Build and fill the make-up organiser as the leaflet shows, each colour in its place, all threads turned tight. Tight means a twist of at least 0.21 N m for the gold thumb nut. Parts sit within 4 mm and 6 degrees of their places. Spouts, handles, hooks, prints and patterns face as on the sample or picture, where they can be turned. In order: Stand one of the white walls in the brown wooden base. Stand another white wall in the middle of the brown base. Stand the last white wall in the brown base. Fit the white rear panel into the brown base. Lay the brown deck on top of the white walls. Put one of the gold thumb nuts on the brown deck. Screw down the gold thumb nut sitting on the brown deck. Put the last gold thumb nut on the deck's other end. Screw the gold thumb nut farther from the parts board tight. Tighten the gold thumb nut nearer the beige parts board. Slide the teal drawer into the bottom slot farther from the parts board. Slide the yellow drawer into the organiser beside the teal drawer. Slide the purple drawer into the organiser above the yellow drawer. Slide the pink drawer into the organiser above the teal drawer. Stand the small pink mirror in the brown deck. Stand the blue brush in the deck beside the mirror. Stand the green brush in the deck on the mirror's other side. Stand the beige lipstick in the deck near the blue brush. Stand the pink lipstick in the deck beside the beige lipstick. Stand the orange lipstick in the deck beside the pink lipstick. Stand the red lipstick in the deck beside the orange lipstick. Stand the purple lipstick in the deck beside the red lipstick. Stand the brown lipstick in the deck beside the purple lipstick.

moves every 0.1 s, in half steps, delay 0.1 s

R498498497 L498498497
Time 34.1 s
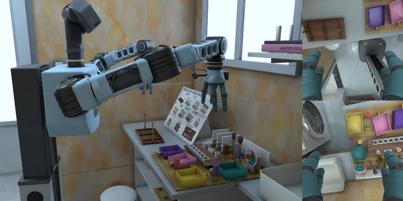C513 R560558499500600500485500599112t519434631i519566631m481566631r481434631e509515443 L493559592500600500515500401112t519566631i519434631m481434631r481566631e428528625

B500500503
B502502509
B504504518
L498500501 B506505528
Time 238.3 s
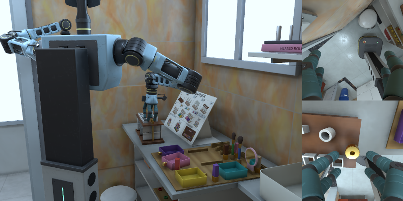C513 R498601607492600498530500405048t518468631i519532631m481532631r481468631e543543544 L376528647500600500594500465112t519566631i519434631m481434631r481566631e316498606

R551474446500512500500
R577482420502526499500
R595488400503540498500
R608496389503552498500
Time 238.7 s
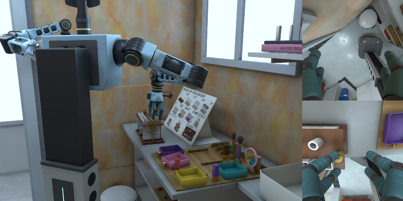C513 R507597598492600499521501402048t518468631i519532631m481532631r481468631e548536535 L376529647500600500594500465112t519566631i519434631m481434631r481566631e316498606

R613504386503556498500
R614514388503558498500
R615520390504558495500
R615524390504560495500
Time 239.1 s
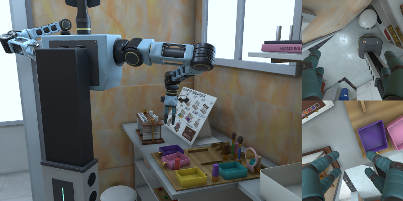C513 R526598579493600505488504401048t518468631i519532631m481532631r481468631e551514513 L376528647500600500594500465112t519566631i519434631m481434631r481566631e316498606

R615528390504560495500
R615530390504558495500
R616530391503558493500
R616530391500558493500
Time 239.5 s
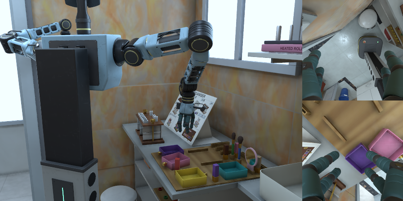C513 R545603561498600509455507411048t518468631i519532631m481532631r481468631e547494504 L376528647500600500594500465112t519566631i519434631m481434631r481566631e316498606

R613532391500558493500e487482482
R613532391500558493500
R612532389500558493500
R612532389500558493500
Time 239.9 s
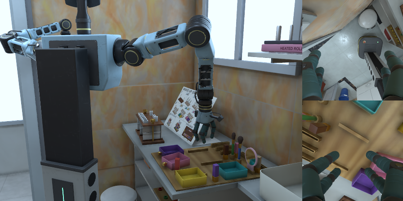C513 R565609543504600509427509432048t518468631i519532631m481532631r481468631e544490501 L376528647500600500594500465112t519566631i519434631m481434631r481566631e316498606

R613534391500558493500
R607534397499556491500
R597532406498552494500
R575528424497540495500
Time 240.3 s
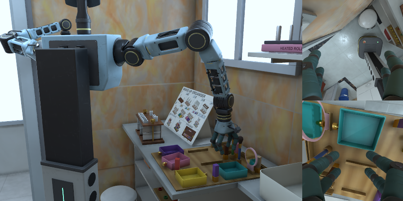C513 R584615524511599506409512460048t518468631i519532631m481532631r481468631e545493500 L376528647500600500594500465112t519566631i519434631m481434631r481566631e316498606

R552524448498524497500
R528518470499512498500
hold
R501504494
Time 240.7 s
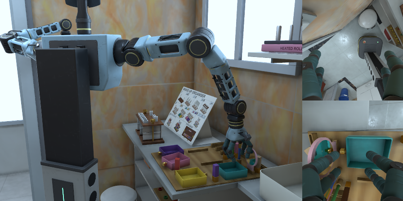C513 R593619515513599504404513474048t518468631i519532631m481532631r481468631e546500500 L377528647500600500594500465112t519566631i519434631m481434631r481566631e316498606

hold
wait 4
R496500500
hold
hold
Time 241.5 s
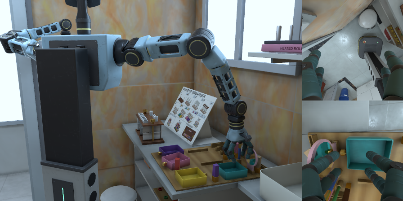C513 R593619515513599504404513474048t518468631i519532631m481532631r481468631e546500500 L377528647500600500594500465112t519566631i519434631m481434631r481566631e316497606

hold
R498514501501500497500
R499528503
R499540503
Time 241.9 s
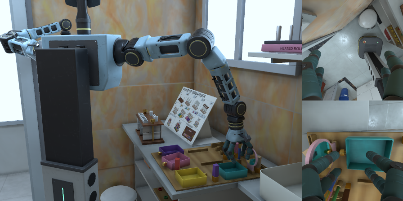C513 R593620515513599504404514474048t518468631i519532631m481532631r481468631e547501501 L376528647500600500594500465112t519566631i519434631m481434631r481566631e316497606

R500542500
R499540498
R499534498
R499524498
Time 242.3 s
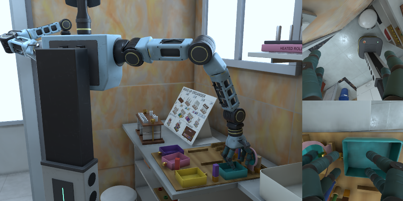C513 R593628516514599504405514474048t518468631i519532631m481532631r481468631e548506503 L377528647500600500594500465112t519566631i519434631m481434631r481566631e316498606

R499516498
R499510498
hold
hold
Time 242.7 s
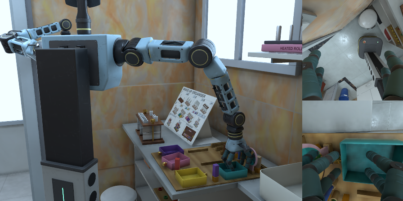C513 R593631516514599504405514474048t518468631i519532631m481532631r481468631e549509505 L376528647500600500594500465112t519566631i519434631m481434631r481566631e316498606

hold
Rt500505500i500495500m500495500r500505500
hold
Rt500505500
Rt500505500i500495500m500496500r500504500
